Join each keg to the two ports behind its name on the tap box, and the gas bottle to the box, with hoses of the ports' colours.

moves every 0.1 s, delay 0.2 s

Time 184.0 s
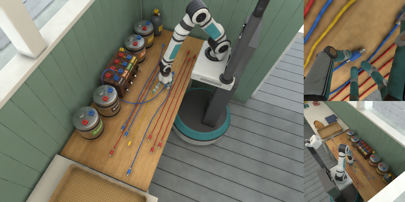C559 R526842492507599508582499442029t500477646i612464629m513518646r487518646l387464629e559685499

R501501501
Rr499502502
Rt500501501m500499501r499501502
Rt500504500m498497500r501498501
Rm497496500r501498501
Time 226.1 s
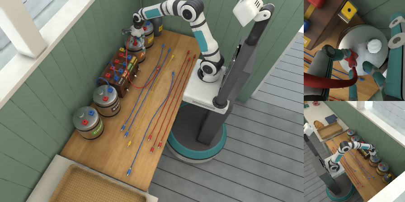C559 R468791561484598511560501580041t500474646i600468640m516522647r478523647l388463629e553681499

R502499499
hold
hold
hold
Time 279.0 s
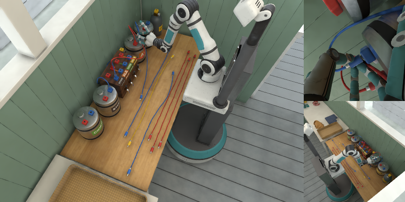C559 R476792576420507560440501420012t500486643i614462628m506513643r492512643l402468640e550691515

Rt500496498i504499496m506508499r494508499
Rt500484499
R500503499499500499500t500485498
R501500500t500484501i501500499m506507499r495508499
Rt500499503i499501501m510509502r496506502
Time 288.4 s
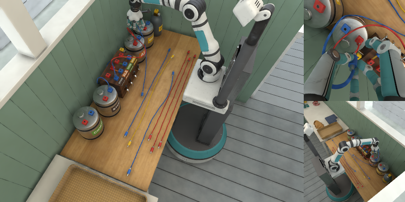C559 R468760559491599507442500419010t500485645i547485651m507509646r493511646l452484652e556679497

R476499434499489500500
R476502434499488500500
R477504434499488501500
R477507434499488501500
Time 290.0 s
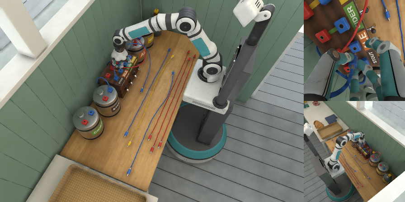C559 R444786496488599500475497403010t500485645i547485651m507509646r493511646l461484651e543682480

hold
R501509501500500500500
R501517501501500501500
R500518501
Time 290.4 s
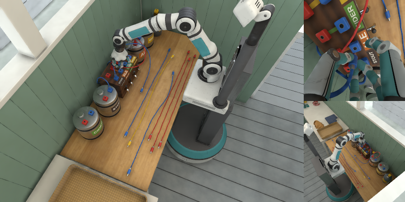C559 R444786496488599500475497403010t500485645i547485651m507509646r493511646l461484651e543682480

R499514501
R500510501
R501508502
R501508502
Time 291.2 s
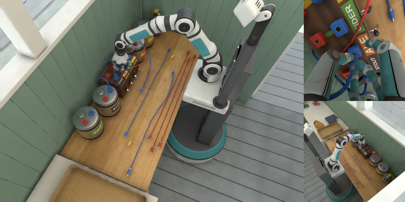C559 R444793496485599502475498403010t500485645i547485651m507509646r493511646l460484651e542683480

R500512501
R500518501
R500522501
R500524501
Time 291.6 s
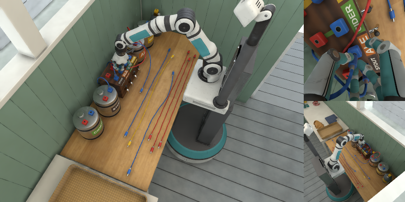C559 R444794496484599502475498403010t500485645i547485651m506509646r493511646l460484651e541683480

R500523501
hold
R500512501i493502497l502504497
R500508501
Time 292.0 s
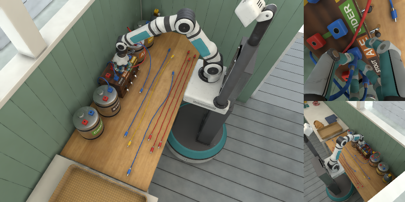C559 R444797496484599502475498403010t500485644i547485651m506509645r493510645l457483652e540684480

R500504501i493502497l504504497
R500501501i495502497l504504497
R500500501
hold
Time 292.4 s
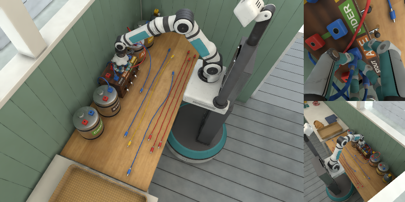C559 R444797496486599501475498403010t500485644i540487648m506509646r493510646l460484648e540684480

hold
Rt500494498i498501500m506508500r494508500l503503500
Rt500487496
Rt500487496
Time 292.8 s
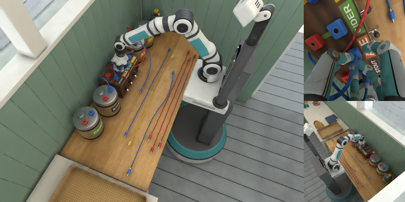C559 R444796496487599501475498403010t500484644i537488646m506509646r493510646l462485647e540684480

Rt500484497m506508499r494508499
Rt500487503m506508499r494508499
Rt500492506m507509500r492510501
Rt500497506m508511502r491511503
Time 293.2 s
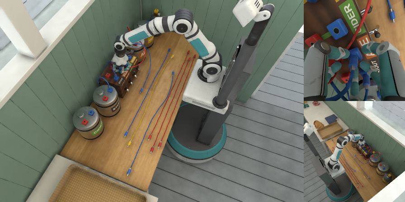C559 R444797496487599501475498403037t500466640i535489646m514519644r487519644l464486647e540685480

hold
hold
hold
R501484501
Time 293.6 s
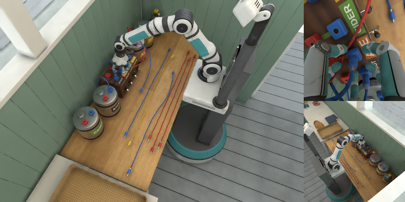C559 R444797496487599501476498403055t500463646i535489646m521529646r481528646l464486647e540685480

R501469501
R500455501
R499446501
R500447501
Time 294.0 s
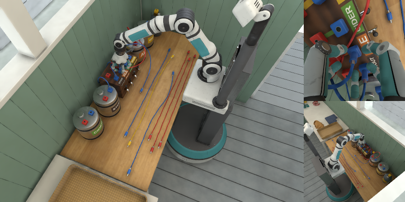C559 R444787496487599501476498403056t500463646i535489646m521530646r480528646l466486647e544682479

R501455502r499501500
R502472502
R502489501
hold
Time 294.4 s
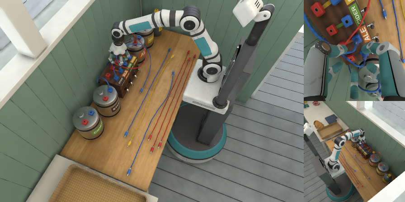C559 R444769496487599501476498403057t500463646i535489646m521530646r478530647l466488647e549679478

hold
R502492500500501500500
R506484499500504500500
R518482496498516499500
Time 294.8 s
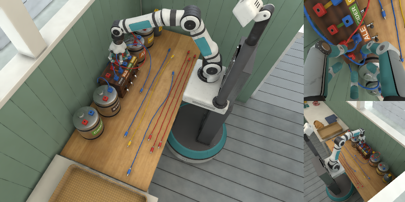C559 R444768496487599501475498403057t500463646i535489646m521530646r478530647l466488647e549678478

R532486492496529498500
R540490490496535497500
R543493489497537497500
R543496488497537496500
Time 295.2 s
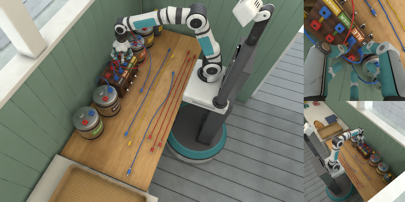C559 R453763493489599501448495414057t500463646i535489646m521530646r478530647l466488647e555675477

R542497488497537496500
R540500489497537496500
R540504490497538496500
R539510490498538496500
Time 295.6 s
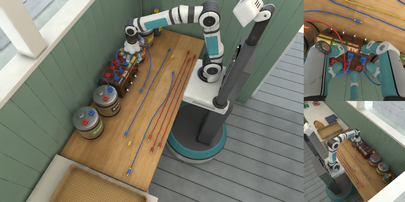C559 R470762488494600501411496454057t500463646i535489646m521530646r478530647l466488647e569670474

R537517491499538497500
R534530492499537499500
R529543493499535501500
R517557497499526503500
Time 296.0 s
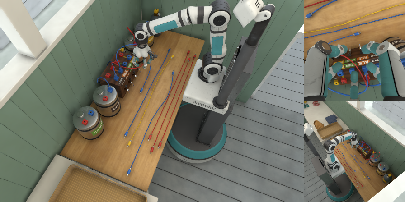C559 R488770483499600501401499514057t500463646i535489646m521530646r478530647l466488647e582667472

R503566501500516505500
R490569506500507507500
R481566508501501507500
R479560509501498506500
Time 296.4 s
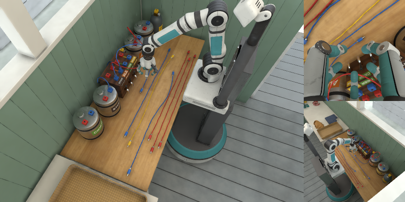C559 R490796483493600501409493541057t500463646i535489646m521530646r478530647l466488647e573669473

R481553508501498505500
R489543506
R496531503
R500516501
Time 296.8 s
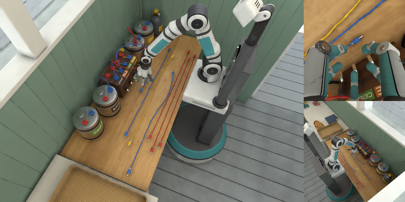C559 R483820486487599502409487539057t500463646i535489646m521530646r478530647l466488647e552677476

R501505500500500501500
R501499500
hold
hold
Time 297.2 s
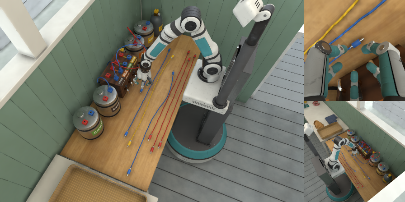C559 R482824486486599502409486539057t500463646i535489646m521530646r478530647l466488647e549678477

hold
R497513500497499501500t500503500i564479493m499498500r502497500l435479493
R494528498495499501500t500507500i577475483m497495500r504494500l422475482
R494536498495500501500t500510500m495492500r506492500
R496535499496500501500t500511500m493491500r507491500l468490481
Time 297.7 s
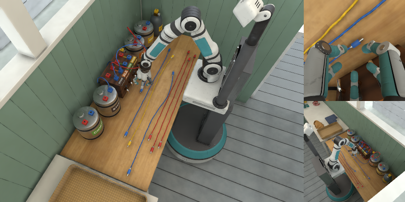C559 R481828485485599500409487539055t500465646i563480651m521529646r479529647l437479652e544682478

R499531500t500503499m498498499r502497499
R501526500t500515492i500500501m491489494r509488493l500500501
R501514500t500502500i502499499m499499500r501498500l499500499
R501504500m499499502r501499502
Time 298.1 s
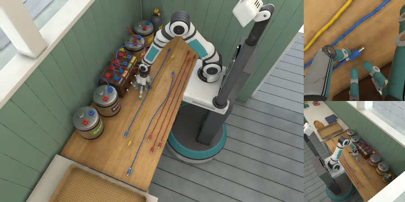C559 R479842485485599495409488539036t500474646i611464630m516522646r485521646l387463629e533690480

Rt500496504m501501503r498503503l499500499
Rt500509496i499500501m495492496r506492496l499500499
Rt500519489i496501503m489484490r512484489l502501502
Rt500527481i494502505m484479483r516478483l505501504
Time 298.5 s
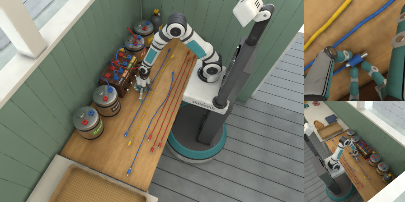C559 R479845485485599495409488539029t500479645i612464630m514519646r487518646l390464632e533691481

Rt500527478i493502506m485479482r516478481l506502505
Rt500526479i494502505m488481485r513478482l506502505
Rt500525480i494502505l506502505
Ri495502504m490480485r511477483
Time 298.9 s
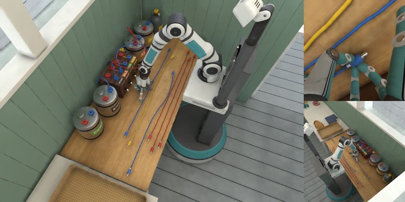C559 R479845485485599495409488539012t500487641i606465635m507513642r493513643l394465635e532691481

Rl506502504
hold
hold
Ri507497494r511477482l504501503
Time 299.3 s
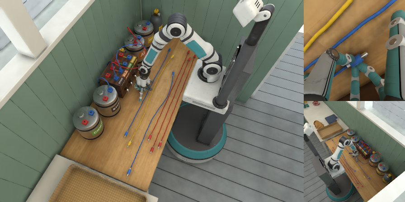C559 R480845485485599496409488539012t500487641i600467640m507512642r493513643l396466637e533691480

hold
Ri507498494
Ri508498494l503501502
Rm491480485
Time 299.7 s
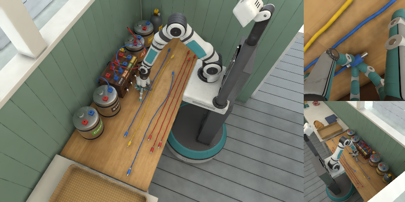C559 R480845485485599496409488539012t500487641i603466638m507512642r493513643l396466637e532691480

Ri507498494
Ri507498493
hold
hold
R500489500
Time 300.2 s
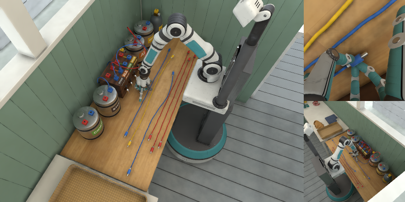C559 R480845485485599496409488539012t500487641i608465633m507512642r493513643l396466637e532691480

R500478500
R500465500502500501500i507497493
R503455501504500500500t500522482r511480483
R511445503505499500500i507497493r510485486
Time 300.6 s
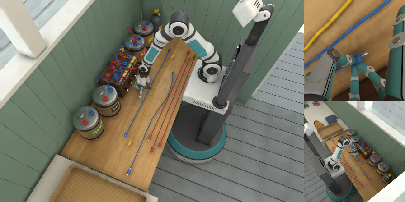C559 R479839485485599496409488539000t500496635i609465633m506507639r494505639l398467639e535688480

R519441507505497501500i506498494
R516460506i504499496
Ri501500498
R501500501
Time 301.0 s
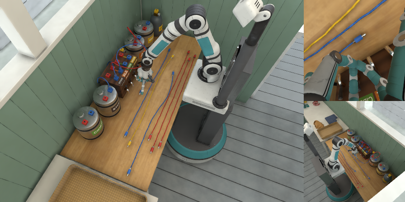C559 R484816486483599502408484536000t500496636i616462626m506505639r494504639l399467639e554676476

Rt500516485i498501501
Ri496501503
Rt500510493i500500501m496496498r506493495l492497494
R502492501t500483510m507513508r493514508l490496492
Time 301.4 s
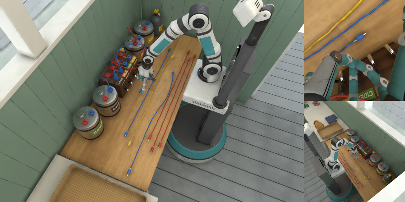C559 R485816486484599502408484536000t500496636i612463629m506505639r494504639l399467639e558674476

R501481500t500481510m507514508r492516508
R501465500l494498495
R501450500r496507503
R501438501
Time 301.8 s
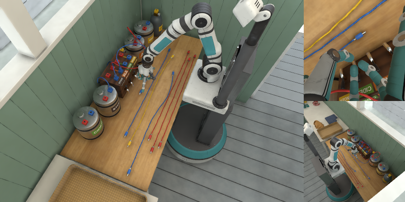C559 R485808486484599502408484536025t500479646i613463629m512516646r488517646l389464631e564672475

R501432501
R508448496
R518476489499501500500t500501500r500499500l498499498
R515515488499502499500
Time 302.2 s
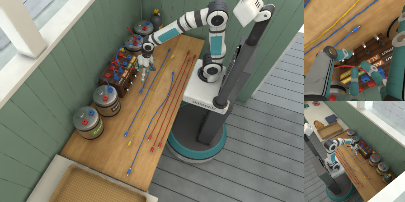C559 R486783486484599502408484536030t500477646i613463629m513518647r486519647l389464631e582667472

R502547492499502499500
R490564497499502499500l499500499
R484563500
R484554502500500500500
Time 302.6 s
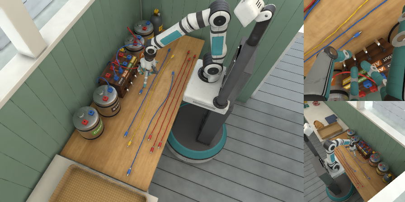C559 R488798482485599502409485539029t500478646i613463629m513519647r486518647l387463629e573669473

R486545503500499500500
R491536503
R497531502500500500500
R501520501
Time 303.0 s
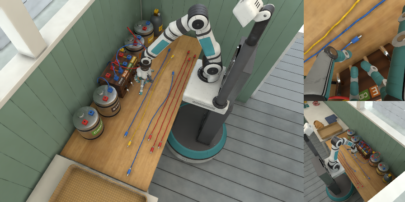C559 R481818483486599501409486538029t500478646i613463629m513519647r486518647l389464631e553676475

hold
hold
hold
R497514499497500501500
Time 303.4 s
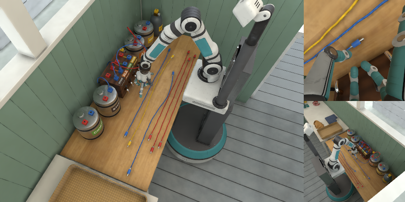C559 R481824483486599502409486538029t500478646i613463629m513519647r486518647l389464631e549678475

R493529498495500501500
R494537499495500501500
R496535499497500501500
R499531499
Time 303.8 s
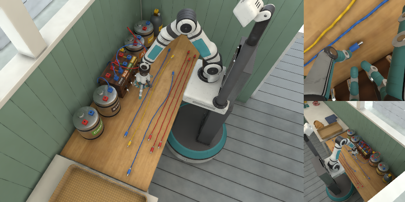C559 R479834482485599496409488539029t500478646i613463629m513519647r486518647l389464631e540684478

R501525499
R501514500
hold
R501501501t500498501
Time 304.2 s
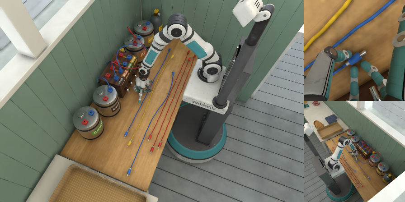C559 R479844481485599496409488539029t500478646i613463629m513519647r486518647l389464631e533690479

hold
Rt500500501m499498500r502498500
Rt500503501m497496500r503496500
Rr503495500
Rt500503501m497495500r504495500
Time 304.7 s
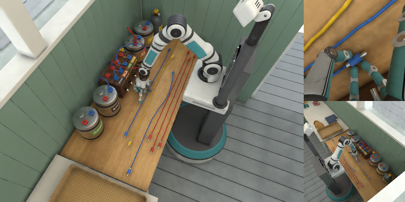C559 R479845481485599495409488539027t500479646i613463629m513518647r487518647l389464631e532691479

Rt500504501m497495500r504495500
Rt500500501m497495500r502497500
Rm499498499r502497499
Rt500514491i498501502m491488491r509487490l500501500
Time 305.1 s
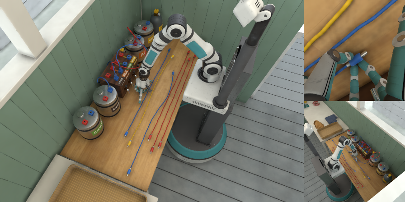C559 R479844481485599495409488539017t500483647i613463629m510514648r490514648l389464631e532691479

Rt500527480i495502504m485479482r516477481l503501502
Rt500535470i493502506m481474475r520472473l505502505
Rt500534472i494502505l506501505
R501499500t500533473i494502505m484474477r517472475l505501504
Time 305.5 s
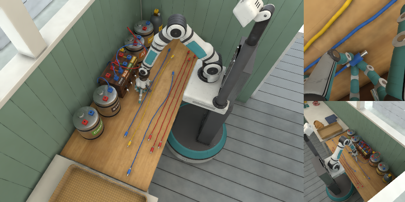C559 R479845482485599496409488539012t500485645i609465633m507512645r493512646l393466635e532691479

Rt500532474i494502505l506502505
Ri494502504r516471475
Ri494502504l506502504
Ri507498493
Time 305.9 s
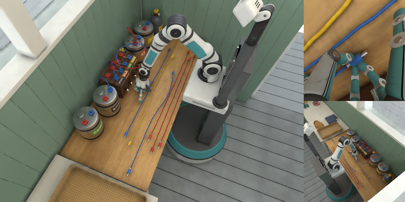C559 R479845482485599496409488539012t500486645i602467638m507512645r493512646l395466636e532691479

Ri510497491l504501503
Ri511496490
Ri507498494m485474477l503500502
hold
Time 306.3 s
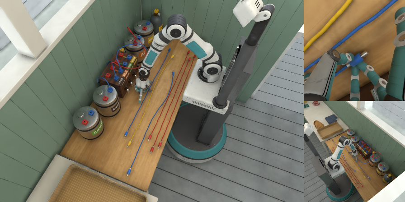C559 R479845482485599496409488539012t500486645i607466634m507512645r493512646l395466637e532691479

hold
Rl502500502
hold
hold
hold
